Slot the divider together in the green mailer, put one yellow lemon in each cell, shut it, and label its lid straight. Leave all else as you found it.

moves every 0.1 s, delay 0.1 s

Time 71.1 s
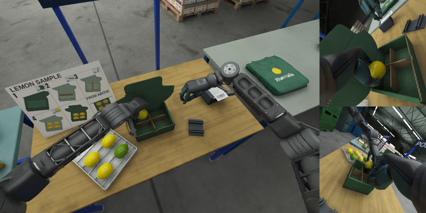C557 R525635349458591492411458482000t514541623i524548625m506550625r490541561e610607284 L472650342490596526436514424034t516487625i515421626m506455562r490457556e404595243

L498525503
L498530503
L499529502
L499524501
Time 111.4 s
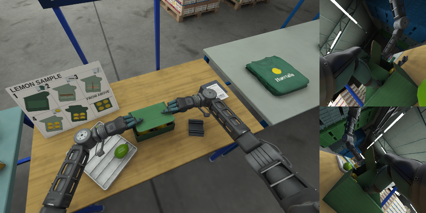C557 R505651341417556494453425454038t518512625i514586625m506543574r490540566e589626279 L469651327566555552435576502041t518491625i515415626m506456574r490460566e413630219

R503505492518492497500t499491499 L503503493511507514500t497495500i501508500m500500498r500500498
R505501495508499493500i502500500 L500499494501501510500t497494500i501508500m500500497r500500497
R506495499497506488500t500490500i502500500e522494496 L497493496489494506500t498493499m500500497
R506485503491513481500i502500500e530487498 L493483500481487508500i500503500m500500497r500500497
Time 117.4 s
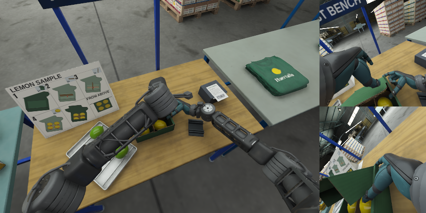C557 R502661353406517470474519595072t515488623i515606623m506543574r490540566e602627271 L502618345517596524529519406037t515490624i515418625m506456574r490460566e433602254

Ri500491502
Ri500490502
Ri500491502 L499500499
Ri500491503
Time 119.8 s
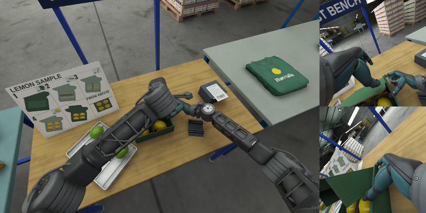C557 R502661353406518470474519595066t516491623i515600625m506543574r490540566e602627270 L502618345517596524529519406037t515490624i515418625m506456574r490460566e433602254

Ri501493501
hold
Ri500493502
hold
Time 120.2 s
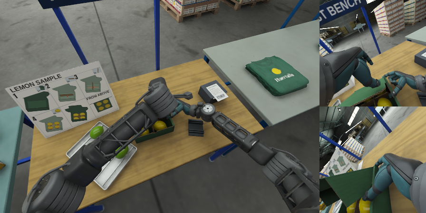C557 R502661353406518470474519595065t516491623i516599625m506543574r490540566e602627270 L502618345517596524529519406037t515490624i515418625m506456574r490460566e433602254

Ri500492502
hold
hold
hold
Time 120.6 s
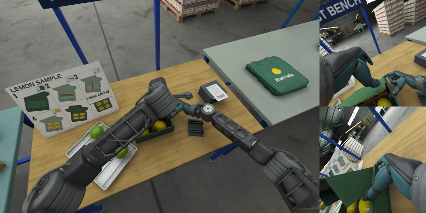C557 R502661353406518470474519595066t516491623i516599625m506543574r490540566e602627270 L502618345517596524529519406037t515490624i515418625m506456574r490460566e433602254

hold
hold
Rt500501500
hold
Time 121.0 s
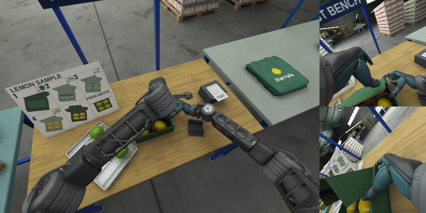C557 R502661353406518470474519595066t516491623i516599625m506543574r490540566e602627270 L502618345517596524529519406037t515490624i515418625m506456574r490460566e433602254

hold
Ri499492501
hold
hold
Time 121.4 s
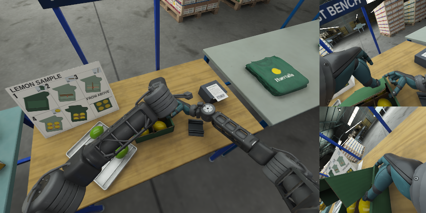C557 R502661353406517470474519595065t515491622i515598625m506543574r490540566e602627270 L502618345517596524529519406037t515490624i515418625m506456574r490460566e433602254

hold
hold
hold
hold
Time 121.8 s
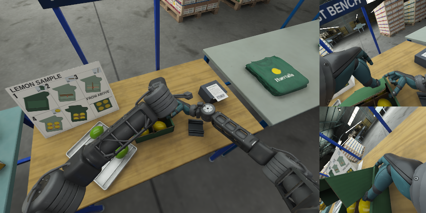C557 R502661353406517470474519595065t515491622i515598625m506543574r490540566e602627270 L502618345517596524529519406037t515490624i515418625m506456574r490460566e433602254

hold
hold
Ri501494502
hold
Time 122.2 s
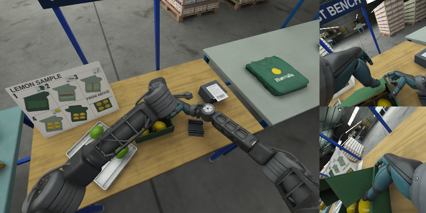C557 R502661353406517470474519595065t515491622i515598625m506543574r490540566e602627270 L502618345517596524529519406037t515490624i515418625m506456574r490460566e433602254

hold
hold
Rt501501500
hold
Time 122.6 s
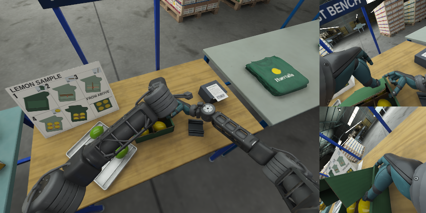C557 R502661353406517470474519595066t515491622i516599626m506543574r490540566e602627270 L502618345517596524529519406037t515490624i515418625m506456574r490460566e433602254

Ri499493501
hold
Rt502502500
hold
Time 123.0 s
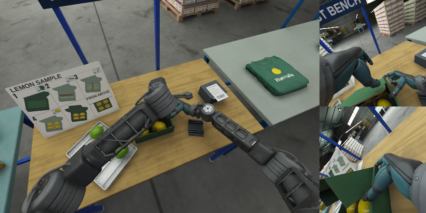C557 R502661353406518470474519595065t515490622i515598626m506543574r490540566e602627270 L502618345517596524529519406037t515490624i515418625m506456574r490460566e433602254

Rt502501501
hold
Ri500493502
hold
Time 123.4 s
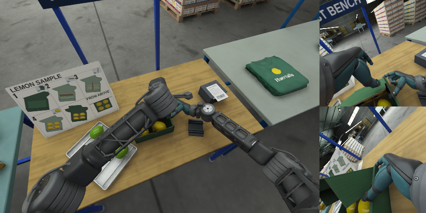C557 R502661353406518470474519595066t516489622i515598625m506543574r490540566e602627270 L502618345517596524529519406037t515490624i515418625m506456574r490460566e433602254

Rt502502500
hold
Rt502503500i500493501
hold
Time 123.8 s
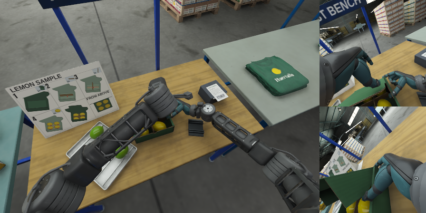C557 R502661353406518470474519595066t517490622i515599626m506543574r490540566e602627270 L502618345517596524529519406037t515490624i515418625m506456574r490460566e433602254

Rt502502501i500494501
hold
hold
hold
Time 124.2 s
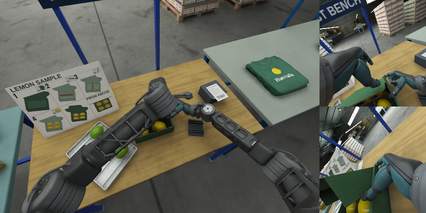C557 R502661353406518470474519595066t517490623i515598626m506543574r490540566e602627270 L502618345517596524529519406037t515490624i515418625m506456574r490460566e433602254

Rt502502500
Rt501501500
Rt501501500i500494501
Rt502501500i500493501
Rt501501500
hold
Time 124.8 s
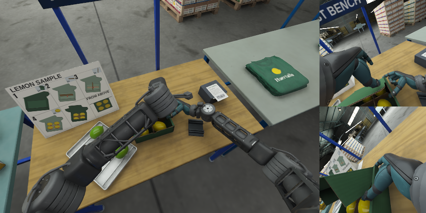C557 R502661353406517470473519594065t517490622i516597625m506543574r490540566e602627270 L502618345517596524529519406037t515490624i515418625m506456574r490460566e433602254

Rt501501500i500494502
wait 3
Ri500493501
Ri500494501
hold
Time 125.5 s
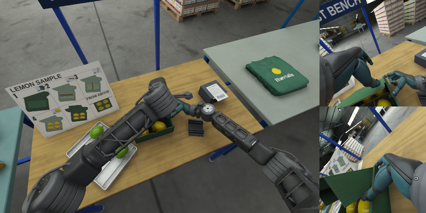C557 R502661353406518470474519595066t518490622i516598626m506543574r490540566e602627270 L502618345517596524529519406037t515490624i515418625m506456574r490460566e433602254

hold
hold
hold
hold
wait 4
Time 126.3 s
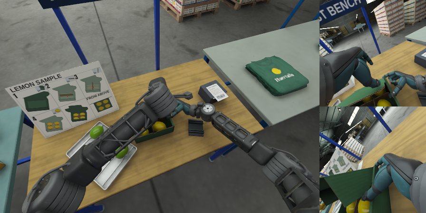C557 R502661353406517470474519594066t518490622i516598626m506543574r490540566e602627270 L502618345517596524529519406037t515490624i515418625m506456574r490460566e433602254

hold
Ri500496501
hold
hold
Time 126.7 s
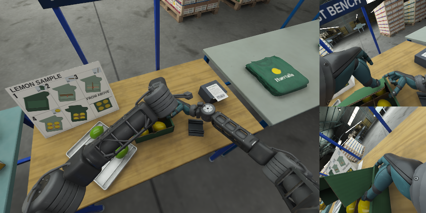C557 R502661353406517470473519594066t518490622i516599626m506543574r490540566e602627270 L502618345517596524529519406037t515490624i515418625m506456574r490460566e433602254

hold
hold
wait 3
Ri499495501
hold
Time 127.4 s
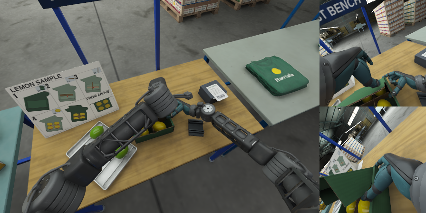C557 R502661353406517470473519594066t518490622i515599626m506543574r490540566e602627270 L502618345517596524529519406037t515490624i515418625m506456574r490460566e433602254

hold
hold
L498503494496502499500
Ri500495501 L497506489493503498500
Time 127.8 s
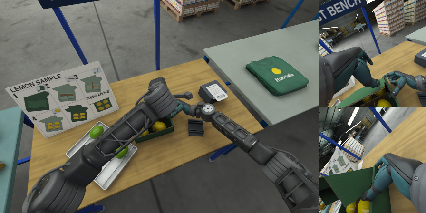C557 R502661353406518470473519594066t518490622i515599626m506543574r490540566e602627270 L502618344518596522528517406037t515490624i515418625m506456574r490460566e432602254

L498507489494502498500
L502507490497501499500
L504510490498500499500
Ri500496501 L504514489498500499500
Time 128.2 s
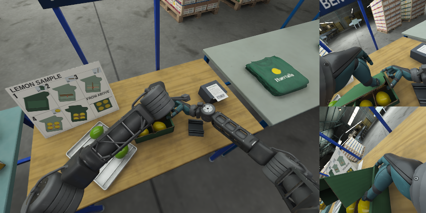C557 R502661353406518470473519594066t516490622i515598626m506543574r490540566e602627270 L502622339520597516527510404034t515486624i515418625m506456574r490460566e431605252

L503519489497500499500t500504500
L503523491497500499500t500505500
L502526495498500500500t499506500
L500526499498500500500
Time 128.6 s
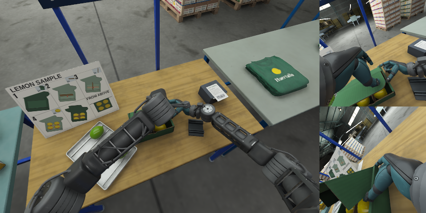C557 R502661353406518470473518595066t513490622i516599625m506543574r490540566e601627270 L503629336521597512527506404035t515487624i515418625m506456574r490460566e431609250

L498524503t499506500
R500499501499498500500i500494501 L497522506499500500500e500503498
R502499502499493500500 L497519508498500500500
R505499504499487500500 L496514510498500499500
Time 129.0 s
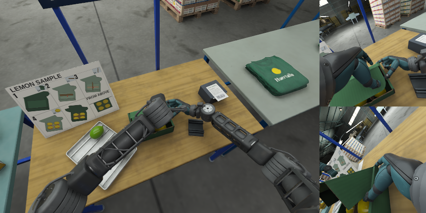C557 R502661353407517466470518593066t514490622i516598625m506543574r490540566e600627272 L503638338522597509527503404041t516493624i515418625m506456574r490460566e432610249

R508499507499482500500 L497511509498500499500t499499501
R509498508499480500500i499495501 L497509507498500499500t498497501
R507498507499483499500i499495501 L498507503500500500500t498495501
R504500503499489499500t498498501 L500507499503500501500t498492500
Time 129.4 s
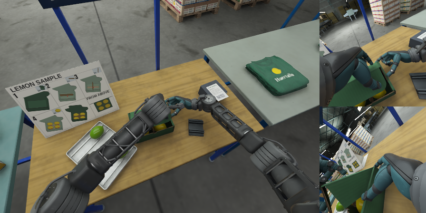C557 R505661354419517444447519582064t518491622i515596626m506543574r490540566e590623282 L502641340524597506527500404044t515496625i515418625m506456574r490460566e433610249

R503501500t497497501 L501510494508500503500t499491500
R501501499500498500500 L502513492513500505500t499491500
R501501499i501496501 L502514491514500505500t499492500
L502512492513500505500t499492500
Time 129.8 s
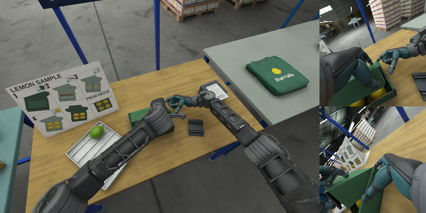C557 R506661355422517440442519580067t516488623i515597626m506543574r490540566e588622284 L503645338519596521526516405039t515491625i515418625m506456574r490460566e431615245

L501511494510499504500t499493499
L501508497507499503500
L500505499504500501500
hold
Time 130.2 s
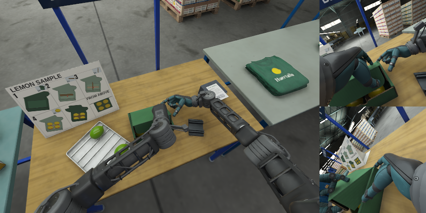C557 R506661355422517440442519580067t515488623i516597626m506543574r490540566e588622284 L504648336515594531526526407037t515489624i515418625m506456574r490459566e430618243

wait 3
Lt499495500r499501501
Ri500496501
hold
Ri499496501
Ri499497500
Lr501500501
Ri500498500
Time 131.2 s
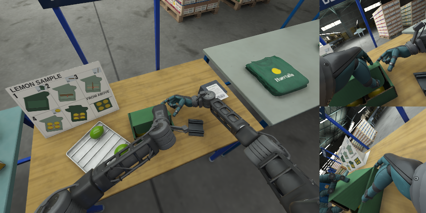C557 R506661355422517440443519580067t515488623i515598626m506543574r490540566e588622284 L504648336515594531525526407037t514489624i515418625m506456574r489460566e430618243

hold
Ri500497501 Lt500495501
hold
hold
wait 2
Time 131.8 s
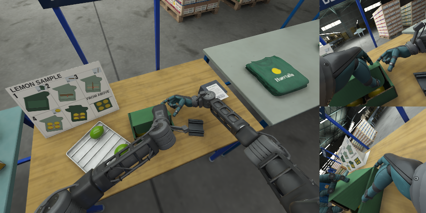C557 R506661355422517440443519580068t515488623i516598626m506543574r490540566e588622284 L504648336515594531525526407037t515489625i515418625m506456574r490460566e430618243

Lt500495499
hold
Ri499497500
hold
Ri499498500
hold
Ri500497501
Lt500496500r499500501
Ri500496501
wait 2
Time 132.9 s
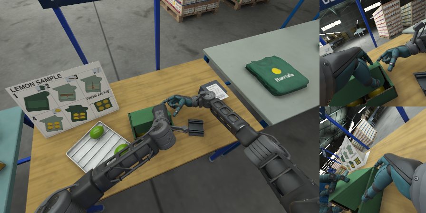C557 R506661355422517440443519580067t515488623i516598626m506543574r490540566e588622284 L503648336515594531525526407037t515489624i515418625m506456574r490460566e430618243

hold
Lr501500500
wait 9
Lr500500499
hold
hold
Lr499500500
hold
hold
Ri499497501 Lt499495499
hold
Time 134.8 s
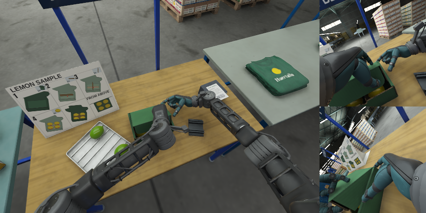C557 R506661355422517440443519580067t515488623i516598626m506543574r490540566e588622284 L503648336515594531526526407037t515489624i515418625m506456574r489460566e430618243

Ri499497500 Lr501500501
hold
Ri500498500
hold
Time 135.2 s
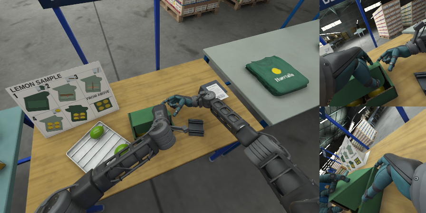C557 R506661355422517440443519580068t515488623i515598625m506543574r490540566e588622284 L503648336515594531526527407037t515489624i515418625m506456574r490459566e430618243

Lt499496500
hold
Lr500501501
Ri499497501
Lt499495501r500501500
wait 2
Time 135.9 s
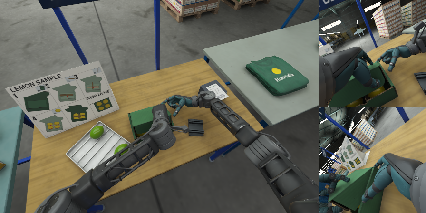C557 R506661355422517440443519580068t515488623i515598626m506543574r490540566e588622284 L503648336515594531526527407038t515490624i515418625m506456574r490460566e430618243

hold
Ri500498500
Ri500499500 Lt500495500r499500500
hold
Lt500496499r500499500
hold
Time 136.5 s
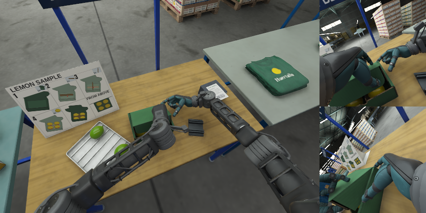C557 R506661355422517440443519580068t515488623i515599626m506543574r490540566e588622284 L503648336515594531526527407037t515489625i515418625m506456574r490460566e430618243

hold
L500502501
L500504501t500496500e499499501
L500507499502500501500e498501500
L500509498505500502500e499504497
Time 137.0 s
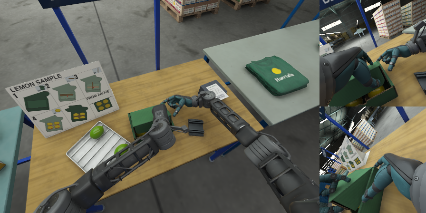C557 R506661355422517440443519580068t515488623i515598626m506543574r490540566e588622284 L503649336514594532526528407037t516489624i515418625m506456574r490459566e429618243

L501510497506500502500
L501511497507500502500
L501510498507500502500
L501509497506500502500r500501500
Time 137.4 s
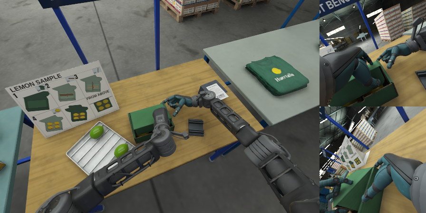C557 R506661355422517440443519580068t515488623i515599626m506543574r490540566e588622284 L504653335511591540525537410037t516489624i515418625m506456574r490459566e429620240

L503506493502500501500
L504503490498500499500r500501500
Ri500499500 L504503490492500497500t500497500
L503505492487500495500t500497500
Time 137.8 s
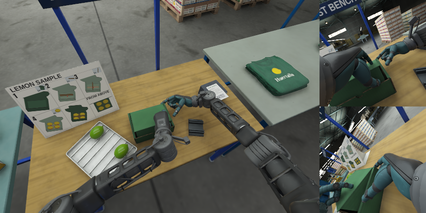C557 R506661355422517440443519580067t515488623i515598626m506543574r490540566e588622284 L505654332512591540525536410036t516487624i515415625m506456574r490460566e429622239

Ri500505499 L503507494482500494500t499502500e503495506
R501499500501500500500i500508498 L502509496479500493500t499503500i500507500e505493508
R503496505505499498500 L501508499479500492500i500508500r500499500e507493508
R506492509511496496500 L501507500481500493500i500510500
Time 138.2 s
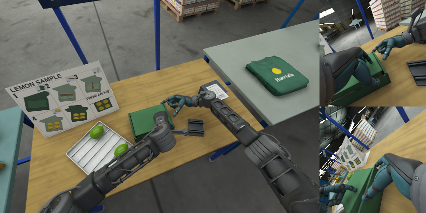C557 R506661355422518440443518580070t515488623i515604624m506543574r490540566e588622284 L505657330520597515527509404039t515488624i515412625m506456574r490460566e430620241

R513486509519492494500 L500506500486500495500i500509500
R520482504527491493500 L500504500491500497500
R527480495533493494500 L500504499494500498500
R529483486536497497500e548498475 L501503498
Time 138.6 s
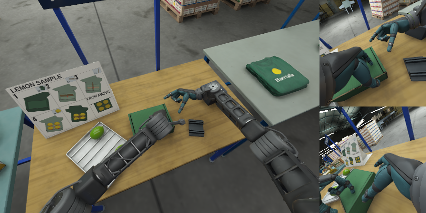C557 R515654358432549446435492575071t515488623i515605624m506543574r490540566e596618284 L505658330527596497527490404036t515489624i515419625m506456574r490460566e433618244

R527486480535501499500 L501499496505500502500i501503500
R523489478532504500500 L502494495511500504500
R516493481524505501500 L501484497509500503500i500499500
R509495489515505501500 L499480500i500496500
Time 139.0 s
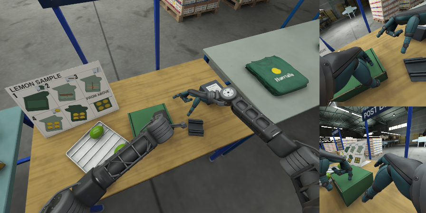C557 R524650352431567474438461568071t515488623i515605624m506543574r490540566e612617273 L506656329524597506527499404035t515489624i515422625m506456574r490459566e432619243

R503497496 L499486502
R501499499501501500500
hold
hold
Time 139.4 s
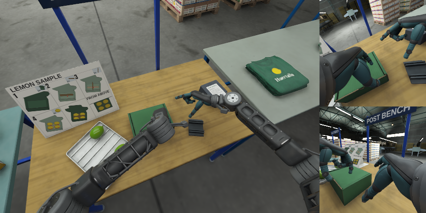C557 R526649350429569483441455567071t515488623i515605624m506543574r490540566e617618266 L506652329523597507527501404037t515489624i515418625m506456574r490459566e431618243

hold
hold
L500499501
L500499502
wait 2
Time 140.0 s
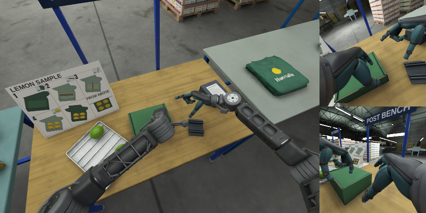C557 R526650350429569483440455567071t515488623i515605624m506543574r490540566e617618266 L506651329523597507527501404037t515489624i515418625m506456574r490459566e431618244

hold
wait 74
R507499500503502500500t500512501i500486501 L493495497t501491500i500508500
R515498500505504500500t500516501i500483501 L485489495500501500500t501488500i500512500
R525496500508507500500t500514501i500485501 L474485493501505501500t500488500i500512500e471494494
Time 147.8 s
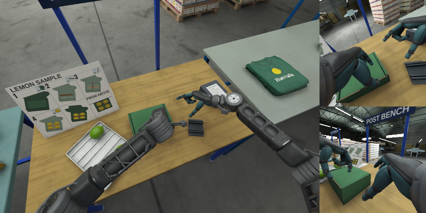C557 R529649350429569488443453567055t516499625i515593625m506543574r490540566e619617263 L503649328523597507526501404027t515482624i515425625m506456574r490459566e428618243

R534494500511510500500t500512500i500486500 L465483494502511502500t500499500i500502500
R542493500514512500500t500513500i500486500 L461487498504518503500t500490498i501510498m500500498r500500498
R547493500515513499500t500512500i500488500 L464495503505523504500t500497500i500503500m499500500r500501500
R548494501516514499500t500511500i500488500e505510460 L466499505505526505500m500500501r500500501
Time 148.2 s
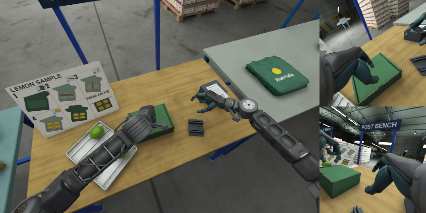C557 R548646352430570514454440566031t516514625i515576625m506543574r490540566e626618249 L487644328521598507502507400013t515473624i516434624m506456573r490460565e412613238

R549496504517515500500t500509500i500489500e495518460 L467500507505527505500t500496500i500504500m500500501r500500501
R548502506518516500500t500509500i500495500e481528462 L466500507506526504500t501483495i502517495m500500497r500500498
R548508507519518499500t500510500i500495500e468535467 L465500506506526504500t500495499i500504499m500500499r500500499
R546515509521519499500t500502499i500496499e455538475 L465500506506527505500t500506502i499493502m500500501r500500501
